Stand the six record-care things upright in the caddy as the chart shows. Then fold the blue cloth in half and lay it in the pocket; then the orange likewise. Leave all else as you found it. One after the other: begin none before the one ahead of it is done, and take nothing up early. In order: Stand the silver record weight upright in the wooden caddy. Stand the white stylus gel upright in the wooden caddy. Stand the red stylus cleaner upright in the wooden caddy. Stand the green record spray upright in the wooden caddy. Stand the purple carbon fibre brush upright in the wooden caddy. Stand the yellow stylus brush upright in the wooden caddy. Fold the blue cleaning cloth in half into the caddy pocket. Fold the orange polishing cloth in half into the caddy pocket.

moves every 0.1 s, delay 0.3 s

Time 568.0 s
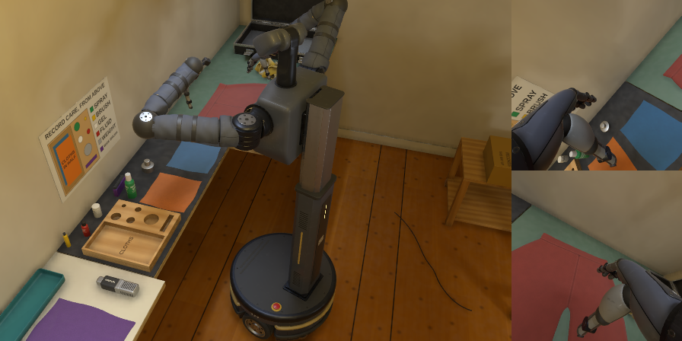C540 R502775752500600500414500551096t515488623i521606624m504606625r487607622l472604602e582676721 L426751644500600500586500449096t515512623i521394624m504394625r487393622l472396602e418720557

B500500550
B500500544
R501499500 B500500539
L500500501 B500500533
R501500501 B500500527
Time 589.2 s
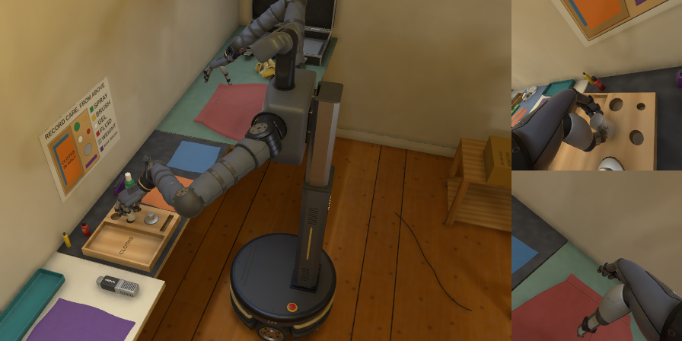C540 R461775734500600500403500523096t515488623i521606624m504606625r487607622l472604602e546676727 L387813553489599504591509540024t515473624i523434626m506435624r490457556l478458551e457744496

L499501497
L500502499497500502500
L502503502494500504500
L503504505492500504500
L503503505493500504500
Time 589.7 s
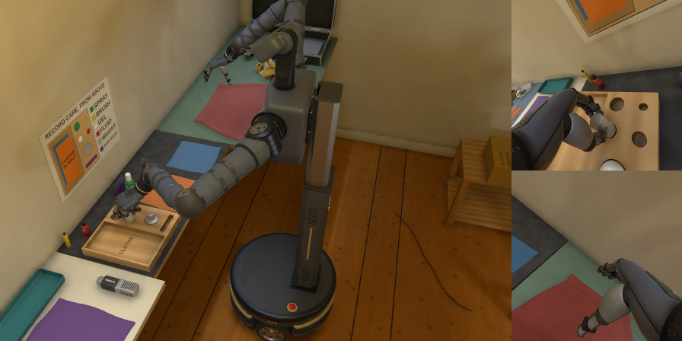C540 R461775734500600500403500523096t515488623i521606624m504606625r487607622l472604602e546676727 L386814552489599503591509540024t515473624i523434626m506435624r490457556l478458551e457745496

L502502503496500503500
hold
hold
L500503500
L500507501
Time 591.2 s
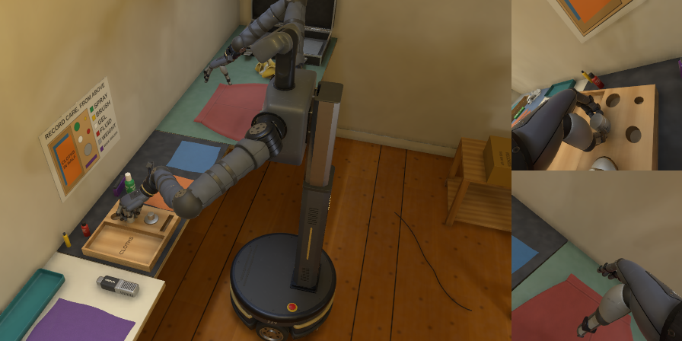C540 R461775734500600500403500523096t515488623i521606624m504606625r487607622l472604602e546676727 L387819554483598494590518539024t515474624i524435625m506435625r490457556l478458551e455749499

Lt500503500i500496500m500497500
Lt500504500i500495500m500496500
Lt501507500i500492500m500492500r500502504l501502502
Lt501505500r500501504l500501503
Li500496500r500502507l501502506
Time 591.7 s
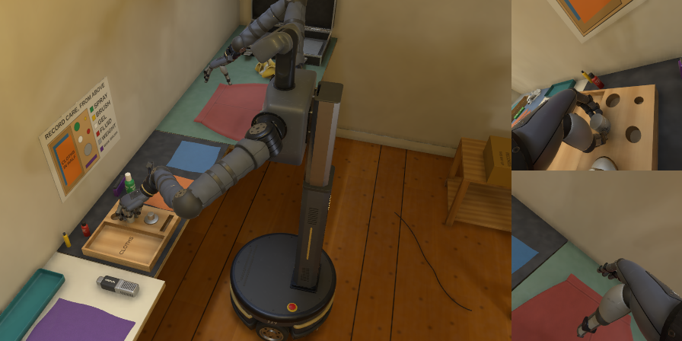C540 R461775734500600500403500523096t515488623i521606624m504606625r487607622l472604602e546676727 L387819554483598494590518539032t514477624i523430625m506431625r490457556l478458551e455749499

Lt500501500m501498501r500500504l500501504
hold
Lr500500502l500500502
hold
Lr500500502
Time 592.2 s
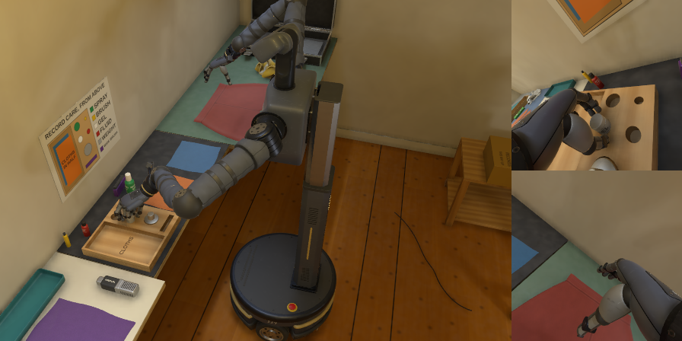C540 R461775734500600500403500523096t515488623i521606624m504606625r487607622l472604602e546676727 L387819554483598494590518539044t515483624i523424625m507424626r490459563l478461557e455749499

L500498500r500500502l500500502
L500487500e499491498
L498475499r500501501
L490471497500500499500l501500500
L478473493500500497500
L464482490501500495500
L454492487502500494500
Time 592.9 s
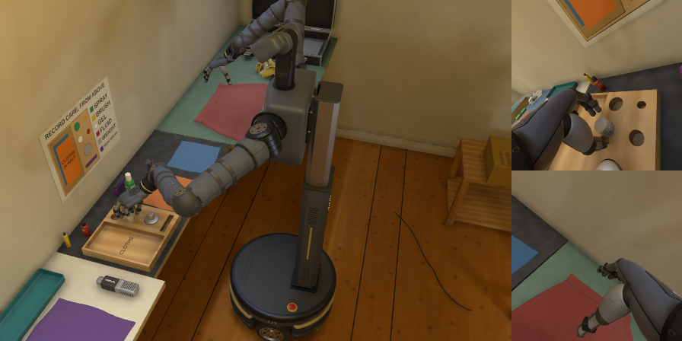C540 R461775734500600500403500523096t515488623i521606624m504606625r487607622l472604602e546676727 L386812554483598494590518539044t515483624i523424625m507424626r490459566l478461560e455744498

L449496486503500494500
L449496486503500495500e481495522
L451498486502500495500
L455501487501500496500
L467509491501500497500
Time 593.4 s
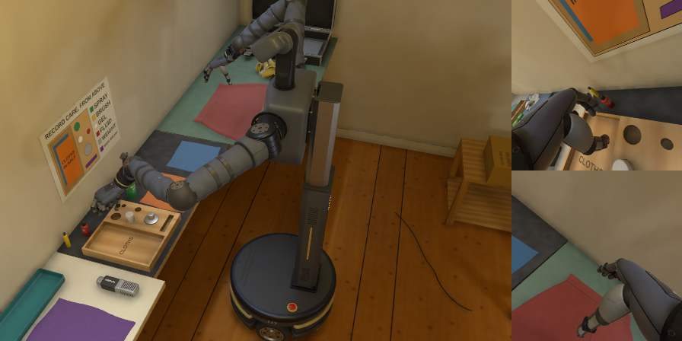C540 R461775734500600500403500523096t515488623i521606624m504606625r487607622l472604602e546676727 L364806547493600498592507539044t515483624i523424625m507424626r490460566l479461559e448741505

L480515495501500498500
L492512497
hold
hold
L500500500
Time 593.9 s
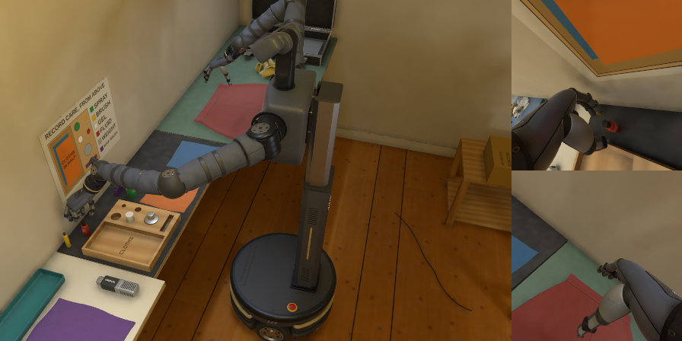C540 R461775734500600500403500523096t515488623i521606624m504606625r487607622l472604602e546676727 L347809542500600500592499540044t515483624i523424625m507424626r490460566l479461559e441744517

hold
hold
hold
hold
L501509500t500497500i500501500m500502500
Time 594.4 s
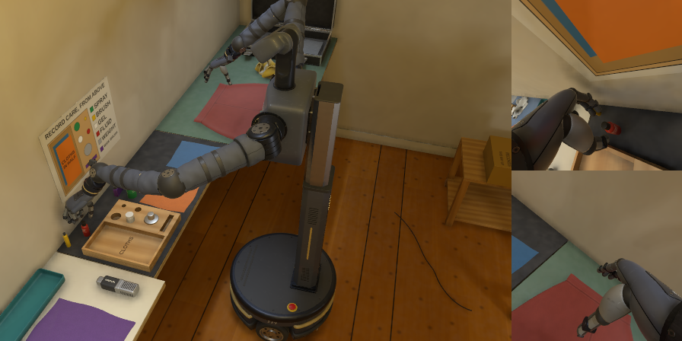C540 R461775734500600500403500523096t515488623i521606624m504606625r487607622l472604602e546676727 L347810542500600500592500540044t515483624i523424625m507424626r490460566l479461559e441744517

L501518500t500491499i500504500m500505499r500500499l500500499
L501522500t500497500i500501500m500502500r499500500l500501500
L500521499499499500500t500501500r500500501
L500519499m500498500r500500501l500500501
L500514500
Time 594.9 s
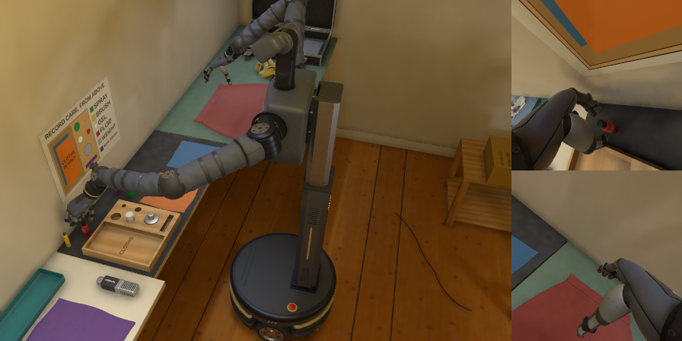C540 R461775734500600500403500523096t515488623i521606624m504606625r487607622l472604602e546676727 L347816542500600500592500539035t515477624i523427625m507428625r490460565l479461559e441747518

L501508500
hold
hold
hold
Lt500495500i500505500m500505500
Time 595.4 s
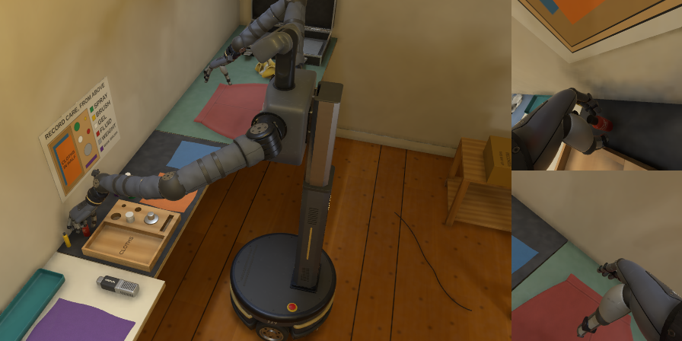C540 R461775734500600500403500523096t515488623i521606624m504606625r487607622l472604602e546676727 L347822542500600499592500540040t515481624i523425625m507426625r490460566l479461560e441750521

hold
Lt500495500
Lt500496500i500505500m500505500
Lt500496500i500505500m500505500
Lt500496500m500505500
Lt500496500i500505500m500505500
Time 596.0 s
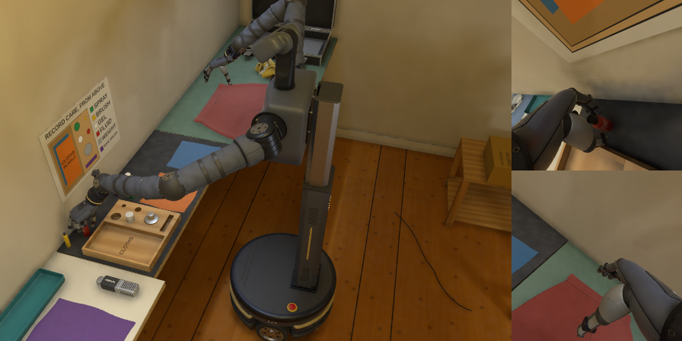C540 R461775734500600500403500523096t515488623i521606624m504606625r487607622l472604602e546676727 L347822542500600499592500540030t515475624i523431625m507431625r490460566l479461560e441750521

Lt500496500i500505500m500505500
Lt500496500i500505500m500505500
Lt500498499i500501499m500501499
Lt500491497i500503498m499503498r500500498l500500498
Lt501484495i499506498m499506497r500500497
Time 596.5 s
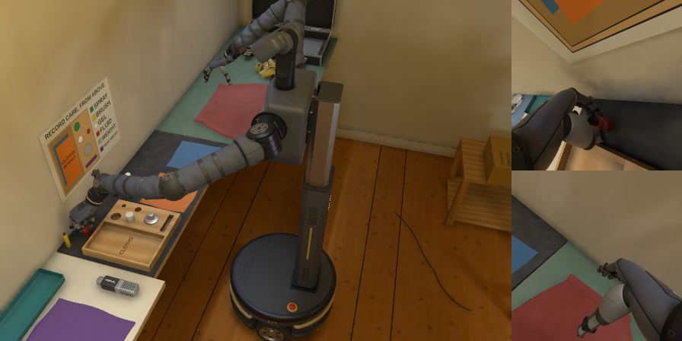C540 R461775734500600500403500523096t515488623i521606624m504606625r487607622l472604602e546676727 L347822542500600499592500540019t515472625i524437626m507438626r490460566l479461560e441750521

L500493500t501483495i499507498m499507497l501500497
L500480500i499508498m500508497r500500497
L506471503i499509497r500500497l501499497e502483487
L516470510
L527477517r500500497l500500498
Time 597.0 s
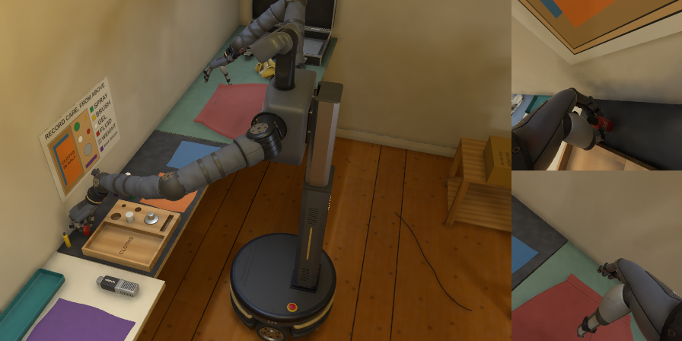C540 R461775734500600500403500523096t515488623i521606624m504606625r487607622l472604602e546676727 L347818542500600499592500540017t515469624i524437625m506438625r490460563l479461557e441748519

L537488524i498508498r500500497l500500498
L544495528
L546497529r500499497l500499498
L546498528e506499491
L545498528e503498495
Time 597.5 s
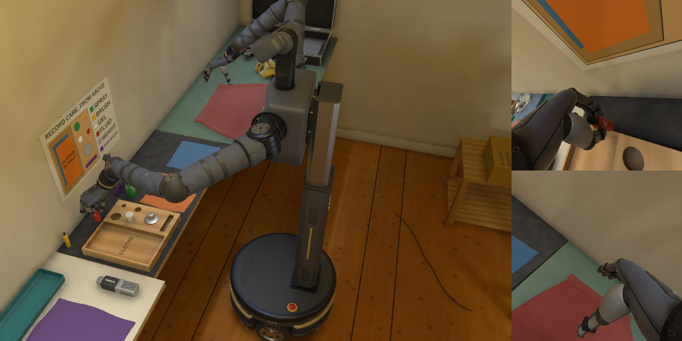C540 R461775734500600500403500523096t515488623i521606624m504606625r487607622l472604602e546676727 L363808552499600499592501540017t515469624i524438625m506438625r490460559l479460553e445743509

L544499528r499499499l500499499e502500497
L542501527e500504501
L533507521e498504504
L521514514r500498499e498507505
L511514507
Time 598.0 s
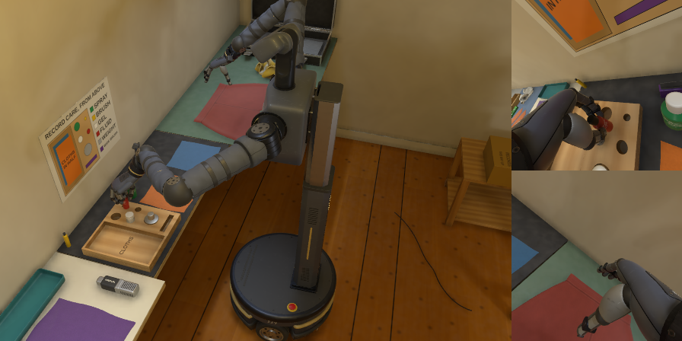C540 R461775734500600500403500523096t515488623i521606624m504606625r487607622l472604602e546676727 L386807567499600499592501540017t515469624i523438625m506438625r490459557l478459552e447743507

hold
hold
L500500500
hold
L499501498503500499500
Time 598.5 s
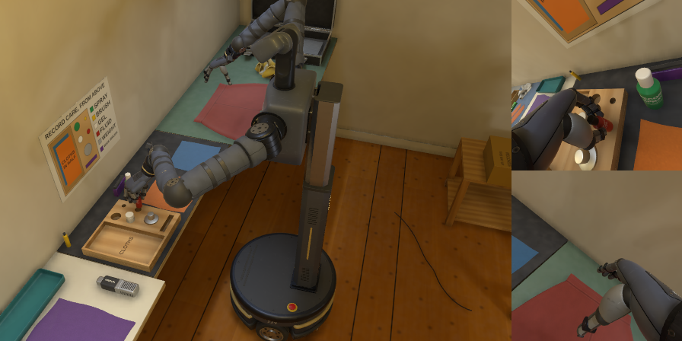C540 R461775734500600500403500523096t515488623i521606624m504606625r487607622l472604602e546676727 L392812571500600499592500540017t515469624i523438625m506438625r490457556l478458551e447746508

L497501494507500497500
L496502491510500496500
L496502490511500496500
L497503492508500497500
L499503496
L500504498501500500500
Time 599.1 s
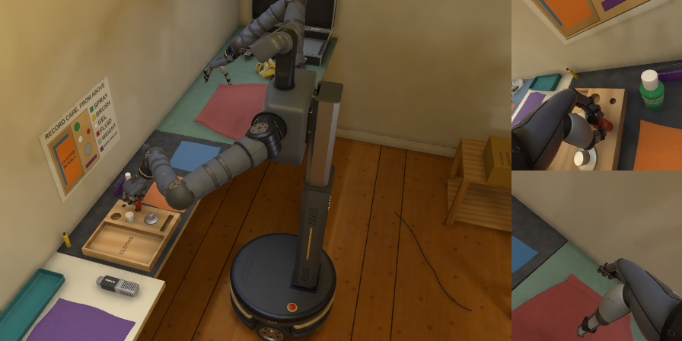C540 R461775734500600500403500523096t515488623i521606624m504606625r487607622l472604602e546676727 L391813569504599510591492540017t515469624i523438625m506438625r490457556l478458551e451745503

L499502498
L499501498498500501500
L501501501494500503500
L502503505491500504500
L502503506490500504500
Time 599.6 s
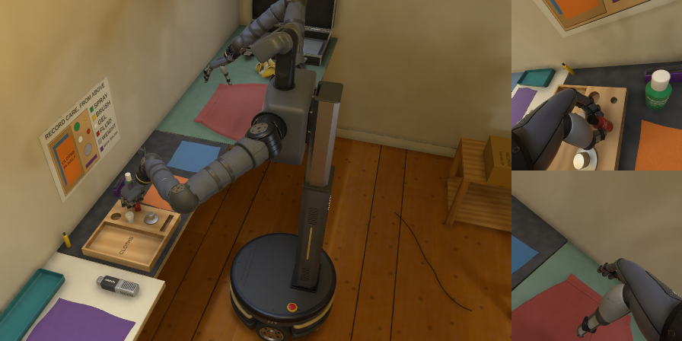C540 R461775734500600500403500523096t515488623i521606624m504606625r487607622l472604602e546676727 L391814567506599515591489539017t515469624i523438625m506438625r490457556l478458551e452745502

L502502505492500503500
hold
hold
hold
L500500500
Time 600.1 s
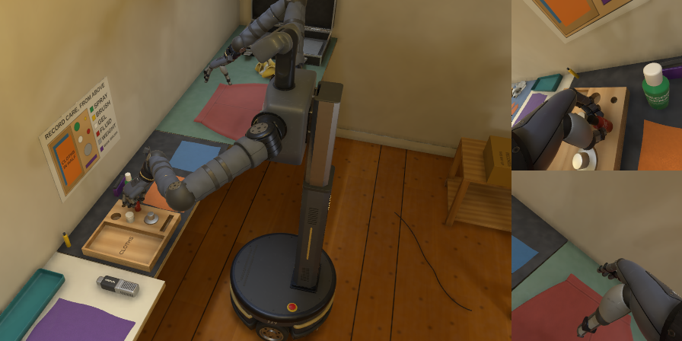C540 R461775734500600500403500523096t515488623i521606624m504606625r487607622l472604602e546676727 L391815568500600501592500540017t515469624i523438625m506438625r490457556l478458551e448747507

hold
L500501501
hold
hold
hold
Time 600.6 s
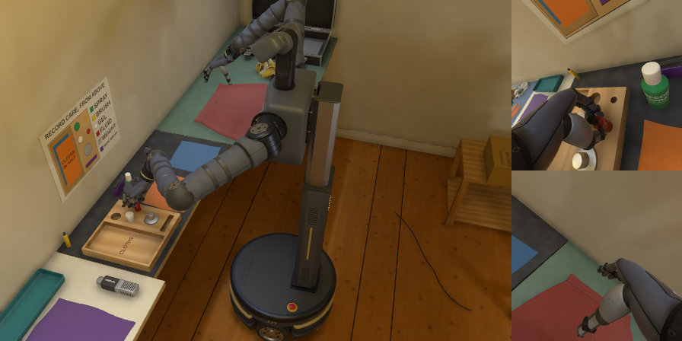C540 R461775734500600500403500523096t515488623i521606624m504606625r487607622l472604602e546676727 L391816568500600501592500540017t515469624i523438625m506438625r490457556l478458551e448747507

L501504500
L501508501
L500509501e498500503
L499507500
L500504500
hold
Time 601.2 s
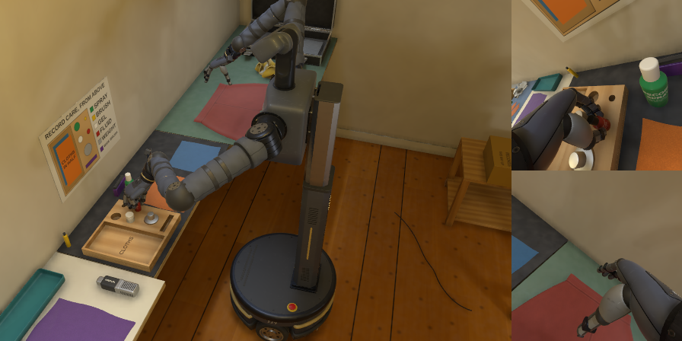C540 R461775734500600500403500523096t515488623i521606624m504606625r487607622l472604602e546676727 L391819568500600501592500540017t515469624i523438625m506438625r490457556l478458551e448748507

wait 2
Lt501489497i499507498m500506498
Lt500496499i500502499m500502499
Lt500501500i500499500m500499500
Lt500502500i500498500m500498500
Lt500503500i500497500m500497500
Lt500504500i500496500m500496500
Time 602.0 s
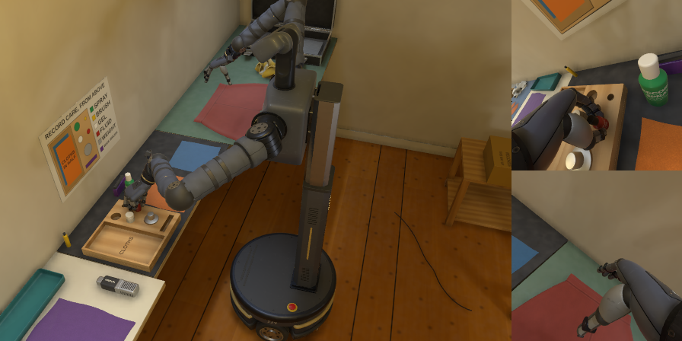C540 R461775734500600500403500523096t515488623i521606624m504606625r487607622l472604602e546676727 L391819568500600501592500540020t515471624i524436625m506437625r490457556l478458551e448748508

Lt500512500i500487500m500487500r500502504l500501502
Lt500514500i500485500m500484500r500501503l501502505
Lt500512500r500502507l500501504
Li500494500r500500504
Lr500500504l500500502
Lr500500502
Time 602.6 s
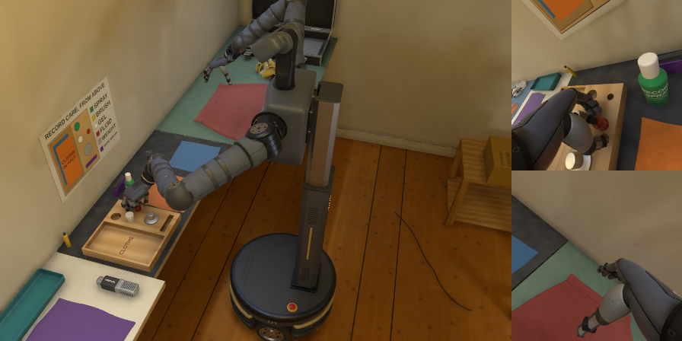C540 R461775734500600500403500523096t515488623i521606624m504606625r487607622l472604602e546676727 L391820568500600501592500540049t515485624i524421625m507421625r490458560l479460555e448748508

Lr500500502
Lr500500502l500500502
Lr500500502
Lr500501501
L499498501r500501501
L498487504l501501501
L496476509
L492471520
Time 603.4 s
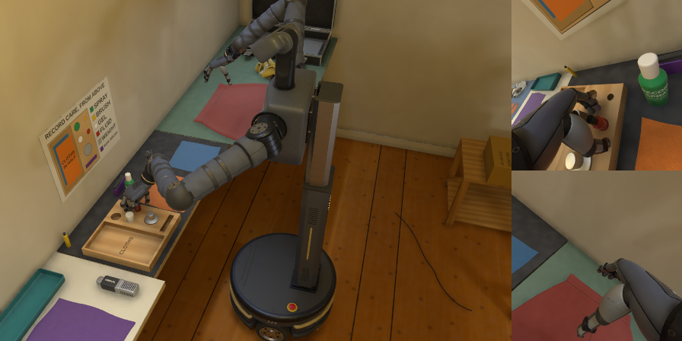C540 R461775734500600500403500523096t515488623i521606624m504606625r487607622l472604602e546676727 L391820568500600501592500540054t515488624i524419626m507419625r490459566l478460559e448748508

L488471530
L485471535
L484471536499500500500e481490533
L484473535e482489535
L486477533e485491534
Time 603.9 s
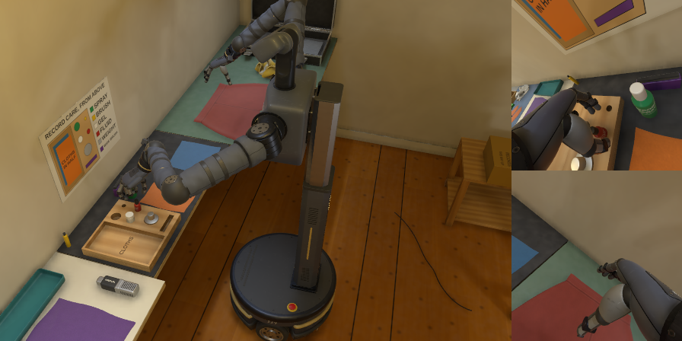C540 R461775734500600500403500523096t515488623i521606624m504606625r487607622l472604602e546676727 L387806578500600501592500540054t515488624i524419626m507419625r490460566l479461560e442744516

L489490527500501500500e490496527
L492502518
L496506508
hold
hold
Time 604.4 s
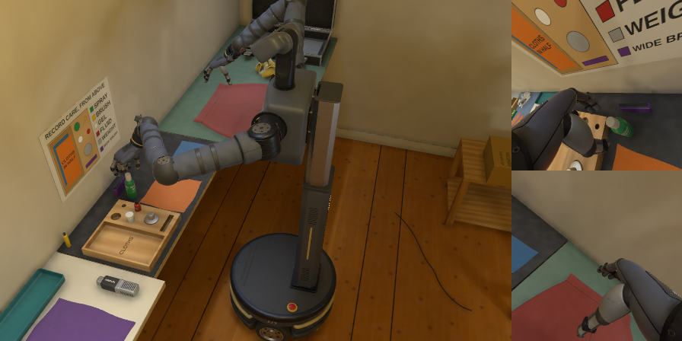C540 R461775734500600500403500523096t515488623i521606624m504606625r487607622l472604602e546676727 L379796595500600500592500539054t515488624i524419626m507419625r490460566l479461560e435741532

hold
hold
hold
L500512500
L500524500
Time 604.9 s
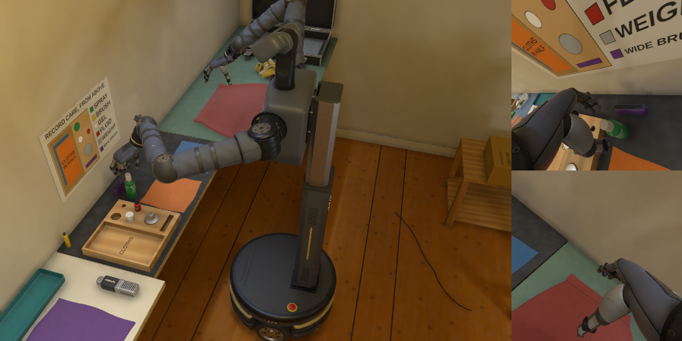C540 R461775734500600500403500523096t515488623i521606624m504606625r487607622l472604602e546676727 L379797597500600500592500539054t515488624i524419626m507419625r490460566l479461560e435742532

L500529500
L499528499500499500500
L500526499
L500522500e501508504
L500512500e500502502
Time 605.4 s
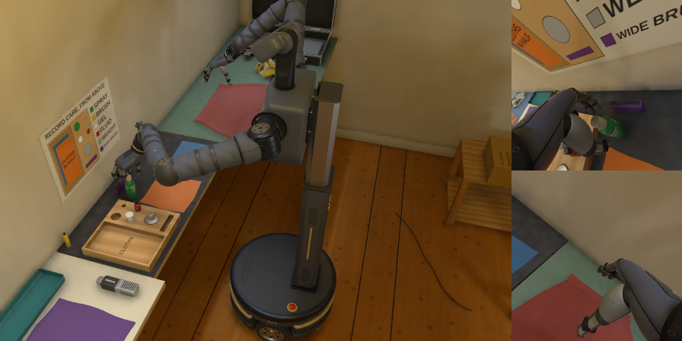C540 R461775734500600500403500523096t515488623i521606624m504606625r487607622l472604602e546676727 L379809596500600500592500540054t515488624i524419626m507419625r490460566l479461560e435747534

L500504500
hold
hold
hold
hold
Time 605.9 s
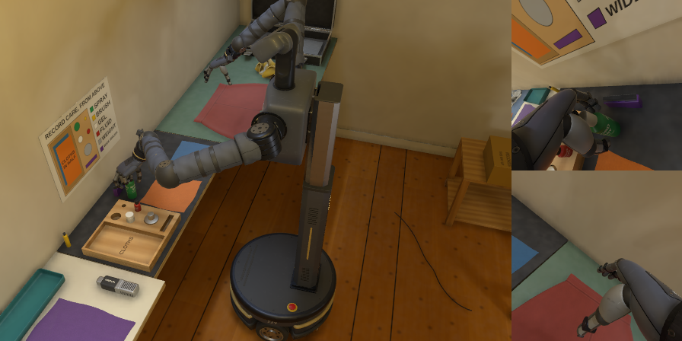C540 R461775734500600500403500523096t515488623i521606624m504606625r487607622l472604602e546676727 L379815596500600500592500540054t515488624i524419626m507419625r490460566l479461560e436749535

L500499499
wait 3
Lt500495500i500505500m500505500
hold
Lt500495500i500505500m500505500
Lt500496500i500505500m500505500
Lt500496500i500506500m500505500
Li500506500m500505500
